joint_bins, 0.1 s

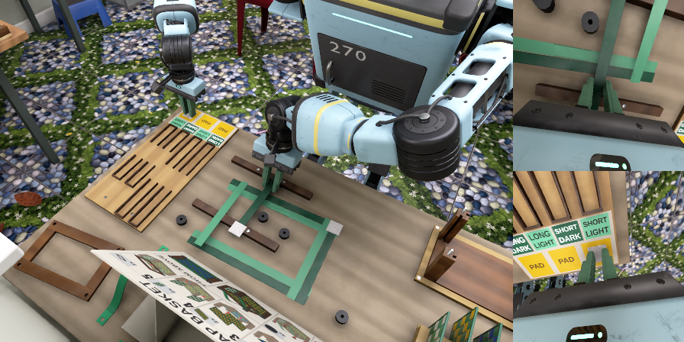R joints 96 96 -101 130 70 -64 38, 290 -439 22, 0 0 -100, 1 -100 0, 13. L joints 111 -5 -112 98 66 -75 111, 392 -89 18, 26 0 -97, 1 -100 0, 18. Torso joints 404. Base. Camera 881 183 758, -53 -34 -78, -54 84 0

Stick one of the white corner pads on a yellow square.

135 130 133 132 135 118 128 94 130 128 129 130 129 127 128 33 125 128 128 128
